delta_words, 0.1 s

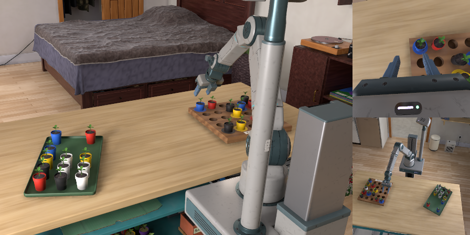R 138 634 1751, -27 78 56, 91 1 42, 52. Base. Camera 779, 1 40 92, 100 -3 0

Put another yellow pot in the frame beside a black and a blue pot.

R left 45 down 1 near 36 tipnear 1 ccw 5 B500500500
